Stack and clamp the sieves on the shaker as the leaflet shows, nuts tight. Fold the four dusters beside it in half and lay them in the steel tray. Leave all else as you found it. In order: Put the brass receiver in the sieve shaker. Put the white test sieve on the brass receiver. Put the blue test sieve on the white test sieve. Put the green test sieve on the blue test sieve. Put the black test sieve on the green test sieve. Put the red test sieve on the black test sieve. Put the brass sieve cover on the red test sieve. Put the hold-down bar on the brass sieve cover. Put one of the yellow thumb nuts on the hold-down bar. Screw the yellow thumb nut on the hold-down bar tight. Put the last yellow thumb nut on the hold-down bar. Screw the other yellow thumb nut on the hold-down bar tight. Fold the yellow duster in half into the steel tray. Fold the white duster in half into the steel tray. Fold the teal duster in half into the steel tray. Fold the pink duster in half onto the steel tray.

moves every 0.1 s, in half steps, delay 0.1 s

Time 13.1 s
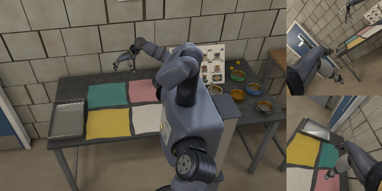C544 R456742557500600500401500515096t515488623i521606624m504606625r487607622l472604602e550723535 L421767339487582556519558420096t515512623i521394624m504394625r487393622l472396602e505737303

B493499559
R501502501 B493499555
B494499551
B495499545
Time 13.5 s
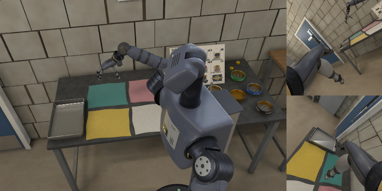C544 R436742540500600500400500498096t515488623i521606624m504606625r487607622l472604602e533724534 L439767319477582553532558425096t515512623i521394624m504394625r487393622l472396602e528737299

L499500501 B496499540
B496499534
B497499529
R501500501 B497499523
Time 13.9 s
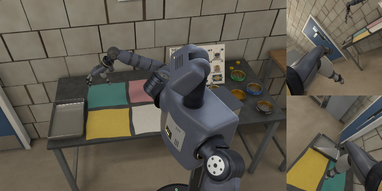C544 R425742528500600500401500487096t515488623i521606624m504606625r487607622l472604602e522724533 L452767309472582550540558429096t515512623i521394624m504394625r487393622l472396602e543737298

B498499517
R503498503 L500498503 B499499510
hold
B496499501
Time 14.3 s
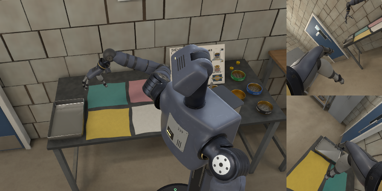C544 R422742524500600500401500483096t515488623i521606624m504606625r487607622l472604602e519724532 L457767306470582549543558430096t515512623i521394624m504394625r487393622l472396602e548737298

B488499500
B479499499
L507496502 B470500495
B461500492
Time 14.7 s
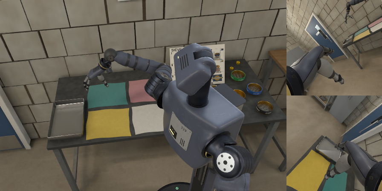C544 R428742526500600500402500482096t515488623i521606624m504606625r487607622l472604602e525724536 L465768309469582549544558431096t515512623i521394624m504394625r487393622l472396602e557737303

B453500493
B447500494
R503500500 B442501494
B438501494
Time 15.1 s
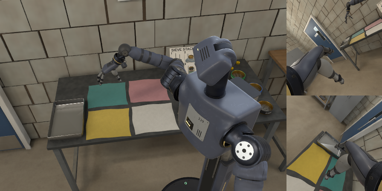C544 R448742539500600500402500483096t515488623i521606624m504606625r487607622l472604602e545724548 L484767321470582549543557431096t515512623i521394624m504394625r487393622l472396602e576737314

B435501496
B433501497
B432501498
B432501498
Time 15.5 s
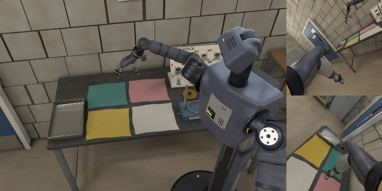C544 R475742554500600500401500483096t515488623i521606624m504606625r487607622l472604602e572724562 L510767336470582549543558430096t515512623i521394624m504394625r487393622l472396602e601737329

L500500500 B434501499
B438501500
B443501500
B448501501
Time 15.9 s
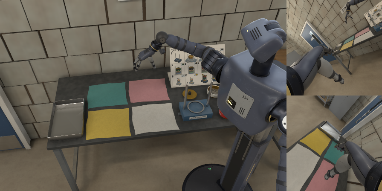C544 R500742569500600500401500483096t515488623i521606624m504606625r487607622l472604602e596724576 L534767351470582549543558430096t515512623i521394624m504394625r487393622l472396602e625737343

B455501501
B463501502
B471501502
B479501502
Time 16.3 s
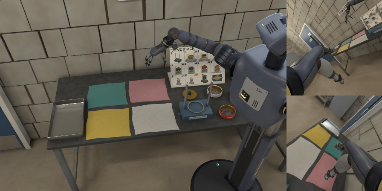C544 R515742578499600500401499484096t515488623i521606624m504606625r487607622l472604602e611724585 L549767359470582549543558430096t515512623i521394624m504394625r487393622l472396602e639737351

B489501502
B497501501
B500501495
B499501485
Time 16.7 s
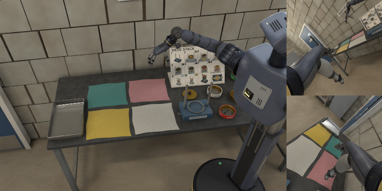C544 R517742578500600500401500483096t515488623i521606624m504606625r487607622l472604602e613724586 L551767360470582549543558430096t515512623i521394624m504394625r487393622l472396602e642737353

B498501476
R505500506 L503496506 B498501469
B497501462
B496501455
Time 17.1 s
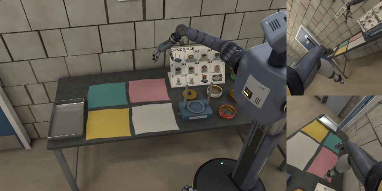C544 R529742591500600500400500493096t515488623i521606624m504606625r487607622l472604602e625724589 L542767371475582552536558427096t515512623i521394624m504394625r487393622l472396602e631737354

R500500500 L497502500 B496501449
B496501443
B495501437
B494501433
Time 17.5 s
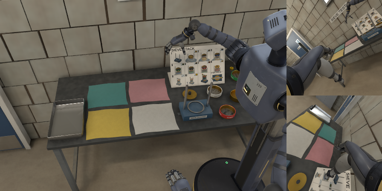C544 R553742610500600500401500510096t515488623i521606624m504606625r487607622l472604602e648724592 L527767391484582555523558421096t515512623i521394624m504394625r487393622l472396602e613737359

L501498501 B494501429
B494501426
L500500500 B494501423
R501498501 B494501421
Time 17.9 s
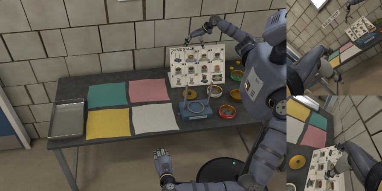C544 R584742627500600500405500530096t515488623i521606624m504606625r487607622l472604602e670724590 L515767418495582557507558418096t515512623i521394624m504394625r487393622l472396602e596737367

B494502419
R501500499 B494502419
B494502420
B494502421
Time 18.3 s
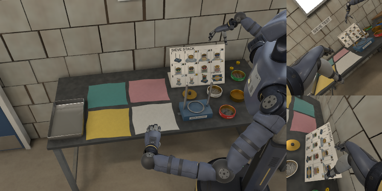C544 R633742639500600500417500555096t515488623i521606624m504606625r487607622l472604602e709724578 L508767458512582556483557420096t515512623i521394624m504394625r487393622l472396602e569737389

B494502423
B495502426
B495502430
B495502433
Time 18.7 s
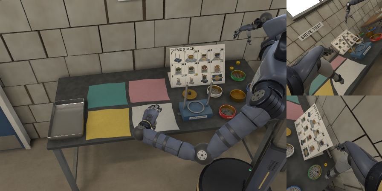C544 R675742639500600500432500573096t515488623i521606624m504606625r487607622l472604602e734724562 L511767491524582552465557426096t515512623i521394624m504394625r487393622l472396602e554737410

B496502438
B497502444
L499500499 B497502449
R497500500 B497502455
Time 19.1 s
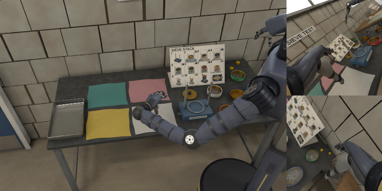C544 R705742632500600500446500584096t515488623i521606624m504606625r487607622l472604602e750724546 L518767516533582547453557433096t515512623i521394624m504394625r487393622l472396602e547737428

L499500499 B498502463
B498502470
R497498500 L499500499 B499502477
L499500499 B500502485
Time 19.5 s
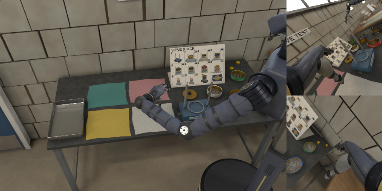C544 R721742626500600500454500589096t515488623i521606624m504606625r487607622l472604602e758724536 L524767528537582544447557438096t515512623i521394624m504394625r487393622l472396602e544737438

R496500501 L497502497
hold
hold
hold
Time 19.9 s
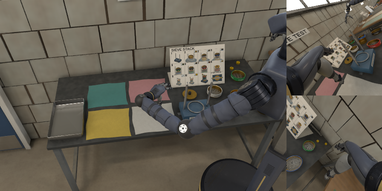C544 R722742625500600500455500589096t515488623i521606624m504606625r487607622l472604602e758724535 L524767529538582543446558439096t515512623i521394624m504394625r487393622l472396602e544737439

B500500500
R500492500e500494500 L500492500e500492500
R500478500e500478500 L500478500e500478500
R500464500e500464500 L500464500e500464500
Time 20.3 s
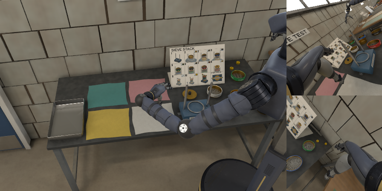C544 R723741625500600500455500589096t515488623i521606624m504606625r487607622l472604602e759723535 L524766529538582543446558439096t515512623i521394624m504394625r487393622l472396602e544736439

R500454500e501456501 L500454500e499458499
R500448500e501456504 L500448500e499458499
R501454499e500460503 L500454500e499460499
R500462500e500462500 L501462499e500462500
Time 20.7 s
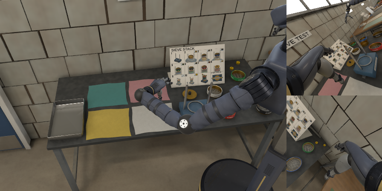C544 R722729626500600500455500589096t515488623i521606624m504606625r487607622l472604602e759712536 L524754529538582543446557439096t515512623i521394624m504394625r487393622l472396602e543726439

R500464500e499462499 L500462500e500462500
R500466500e500462497 L500466500e501462501
R500476500e497468494 L500478500e503466503
Re499484496
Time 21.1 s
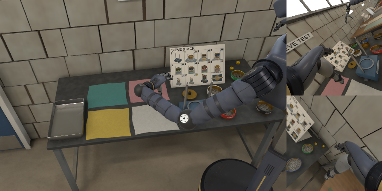C544 R722722626500600500455500589096t515488623i521606624m504606625r487607622l472604602e758704536 L524747529538582543446558439096t515512623i521394624m504394625r487393622l472396602e543717439

R500500500
L500500500
hold
hold
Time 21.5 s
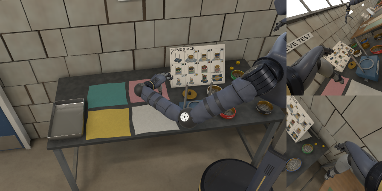C544 R722722626500600500455500589096t515488623i521606624m504606625r487607622l472604602e758704535 L524747529538582543446558439096t515512623i521394624m504394625r487393622l472396602e544717440

Ri500501500
Rt500495498i500507497m500503498r500501499
Rt498487494i500513493m500511494r500507496l500503498
Rt499481489i500523485m500519488r500514492l499509493
Rt502480485i500522484m500519486r500516489l498517486
Rt500487488i500513489r500516488l497518483
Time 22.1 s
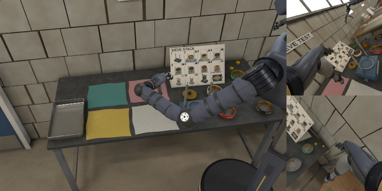C544 R722722626500600500455500589096t514473616i521622616m504620617r487616616l472608600e758704535 L524747529538582543446558439096t515512623i521394624m504394625r487393622l472396602e544717440

Rt500494493i500505494m500507493l498513487
Ri500500498r500507494
Rl499504496
R496506496t500504505i500494505m500496505r500496504l501498502
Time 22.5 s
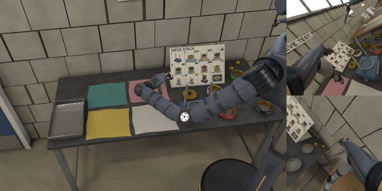C544 R722722626500600500455500589096t515464607i521630607m504630608r487629606l470623586e758704535 L524747529538582543446558439096t515512623i521394624m504394625r487393622l472396602e544717440

R484518488i500495505m500495505r500495504e485530492
R467534478500502500500t500505504r500495504e477544486
R452550471500504500500t501504502i500498501m500498500e479538473
R445560466500504500500t501500500m500499501
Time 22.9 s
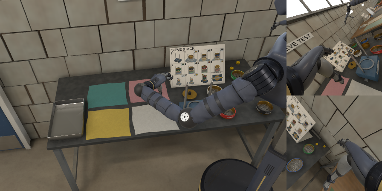C544 R717728622500600500456500590096t515468611i521625612m504625613r487625609l471621588e755711532 L524747529538582543446557439096t515512623i521394624m504394625r487393622l472396602e544717440

R444562464500504500500t500501500i500497502m500499501
R443564463500504500500t500506503i500494503m500497501
R443564463500504500500t500499499i500501500m500499500
R444562464500504500500t500498500i500502499
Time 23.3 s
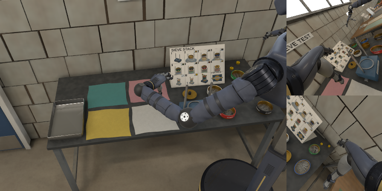C544 R705742614500600500459500591096t515472613i521620614m504623613r487625610l471621588e750717524 L524747529538582543446557439096t515512623i521394624m504394625r487393622l472396602e544717440

R444562464500504500500t500497499
R443564463500504500500m500501500
R443564463501504501500
R445562463
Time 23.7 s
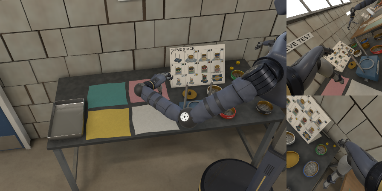C544 R692756606501600500462500593096t515470612i521623613m504624613r487625610l471621588e743725517 L524747529538582543446557439096t515512623i521394624m504394625r487393622l472396602e544717440

R444562464500504500500e465530470
R444564464e465528473
R445564463499506501500e456528467
R447566465499506501500e462520470
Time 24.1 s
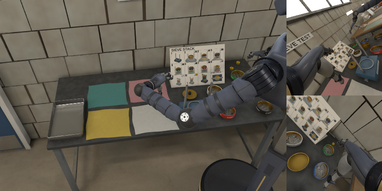C544 R680770598500600500465500594096t515470612i521624613m504624613r487625610l471621588e734732510 L524747529538582543446557439096t515512623i521394624m504394625r487393622l472396602e544717439

R451570466500504500500e482508486
R458574465e501500499
R465576467500502500500e501502501
R468576470e492504500
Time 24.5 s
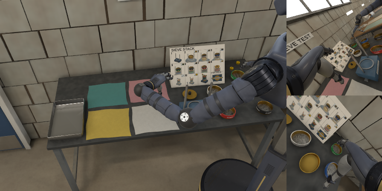C544 R669786590500600500468500595096t515470612i521624613m504624613r487625610l471621588e732733508 L524747529538582543446558439096t515512623i521394624m504394625r487393622l472396602e544717440

R473570473500502500500e490506501
R477558478500504500500e493506504
R482542483e493506504
R491526490e498504504
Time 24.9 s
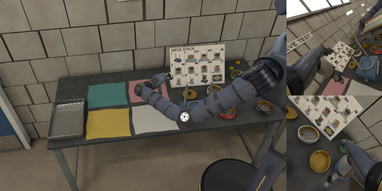C544 R663801585500600500470500595096t515470612i521624613m504624613r487625610l471621588e729734509 L524747529538582543446558439096t515512623i521394624m504394625r487393622l472396602e544717440

R497512494e501500504
R500502500
hold
hold
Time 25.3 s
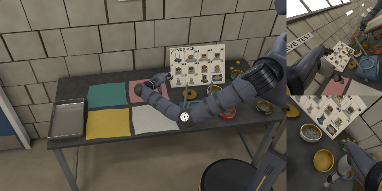C544 R663803584500600500470500595096t515470612i521624613m504624613r487625610l471621588e729734509 L524747529538582543446558439096t515512623i521394624m504394625r487393622l472396602e544717440

R497510500t500505503i500495504m500495504r500496504l501498503
R493524501
R490538501i500495504r500495504l501497503
R489546502m500497502l501496504e485512513
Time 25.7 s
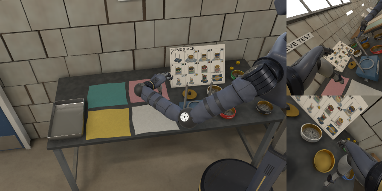C544 R662807584500600500470500595096t515474615i521619616m504620617r487621613l472618591e727736510 L524747529538582543446558439096t515512623i521394624m504394625r487393622l472396602e544717440

R490548501l500498502e492510524
R494548503t500501501m500499501e489510518
R497546500t500501500i500497501m500499501
R499538499i500500499m500501500
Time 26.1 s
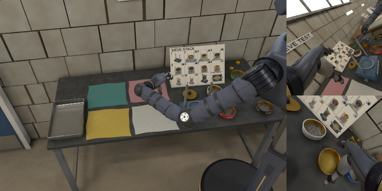C544 R660816584501600500470500595096t515475616i521618617m504618618r487619614l472615594e725738513 L524747529538582543446558439096t515512623i521394624m504394625r487393622l472396602e544717440

R499528499i500500499m500501500e491506505
R500520500i500502499m500500499e499502511
hold
hold
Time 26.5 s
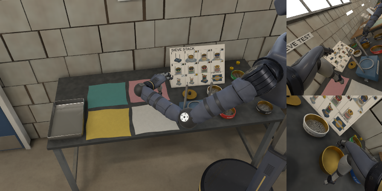C544 R660823584501600500470500595096t515476616i521618616m504618618r487619614l472615594e723739514 L524747529538582543446558439096t515512623i521394624m504394625r487393622l472396602e544717440

hold
R500500500
Rt500501502i500496503m500497503r500496503l500496503
Rt500510507i500488507m500490507r500488507l500489508
Rt500511507i500488507m500489507r500488507l500489508
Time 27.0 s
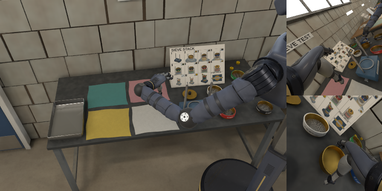C544 R660823584500600500470500595096t515476617i521617618m504617619r488617616l472613596e723739514 L524747529538582543446558439096t515512623i521394624m504394625r487393622l472396602e544717440

Rt500510505i500489506m500488505r500489505l500493505
Rt500504502i500498501m500495502r500495502l500497502
Rt500505502m500501500r500496500l500497502
Rt500512504i500494502m500501500
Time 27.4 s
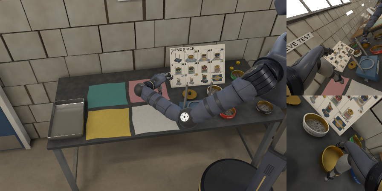C544 R660823584500600500470500595096t515483621i521610622m504605625r488605622l472604602e723739514 L524747529538582543446558439096t515512623i521394624m504394625r487393622l472396602e544717440

hold
Rt500511503
Rm500499500
hold
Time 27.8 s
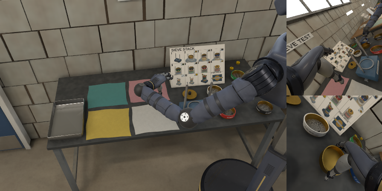C544 R660823584500600500470500595096t515486622i521610622m504607625r488603621l472602604e723739514 L524747529538582543446558439096t515512623i521394624m504394625r487393622l472396602e544717440

Rt500507502i500493502
hold
Rt501509503i500492503m500498500
Rt501511503
R500496500
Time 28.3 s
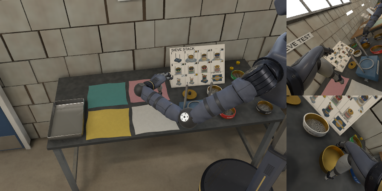C544 R660823584500600500470500595096t515485622i521609623m504606625r488603621l472602604e723739514 L524747529538582543446558439096t515512623i521394624m504394625r487393622l472396602e544717440

R500478500
R499452501i499491503
R491428502t500512503i499490503m500493501r500499500
R479412503t500514503i500492502m500494501r500497500l500498501
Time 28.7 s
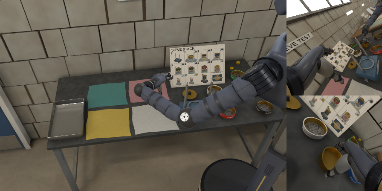C544 R659813584500600500470500595092t516495625i521601625m504604625r488603621l472602604e726737514 L524747529538582543446558439096t515512623i521394624m504394625r487393622l472396602e544717440

R463420507500502500500t499495499i500502500m500499501r500501500l500501499
R468456507m500502500e489508512
Ri500504499l500502499
Rt500496499l501499501
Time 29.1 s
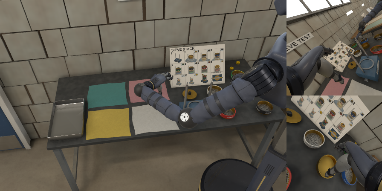C544 R653803585500600500471500596096t515492624i521603625m504603625r488604621l472602603e725738516 L524747529538582543446558439096t515512623i521394624m504394625r487393622l472396602e544717440

Rl501499501
Rt500498500i500502500m500502500r500502500l500501499
R504506499t500491495i500510495m500510496r500510496l499510494
R507514499t500485492i500514492m500513493r500511495l500511493
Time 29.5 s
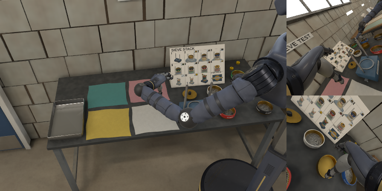C544 R654803585500600500471500596096t514488623i521605624m504606625r488606621l472602603e726738516 L524747529538582543446558439096t515512623i521394624m504394625r487393622l472396602e544717440

R511524501t498487493m500512493r500510495
R514532501t500493496m500507496r500507496
R518536500l499505496
R518536500500498500500
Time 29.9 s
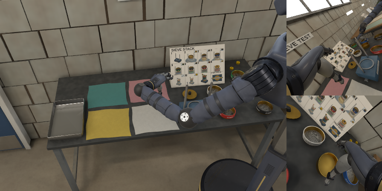C544 R657810585500600500471500596096t514476617i521617617m504618618r487618615l472613596e726738515 L524747529538582543446558439096t515512623i521394624m504394625r487393622l472396602e544717440

R513536499t501500499
R510538499l500501499
R506534500
R501530501
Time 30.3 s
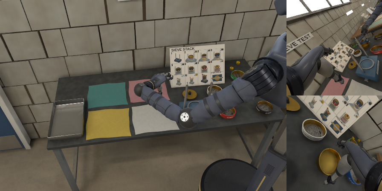C544 R659817585500600500470500595096t515476616i521618617m504618618r487618615l471616594e725738515 L524747529538582543446558439096t515512623i521394624m504394625r487393622l472396602e544717440

R500524500
R500516500
R500508500
hold
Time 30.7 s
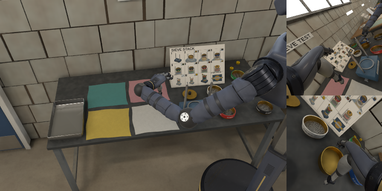C544 R659822585500600500470500595096t515476616i521618617m504618618r487618614l472616594e723739515 L524747529538582543446558439096t515512623i521394624m504394625r487393622l472396602e544717440

hold
Ri500498502m500498502r500498502l500498502
Rt500505503i500495503m500495503r500495503l500495504
Ri500495503m500495503r500495503
Ri500494503m500494503r500494503l500495504
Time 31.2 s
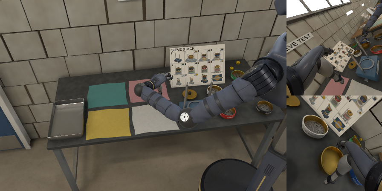C544 R659822585500600500470500595096t515479618i521614619m504614621r488615617l472611597e723739515 L524747529538582543446558439096t515512623i521394624m504394625r487393622l472396602e544717440

Ri500496503m500495503r500495503l500495503
Ri500496503m500495503l500495503
Rt500501501i500495503m500496503r500496502l500494504
Rt500504503i500493503m500495502r500496502
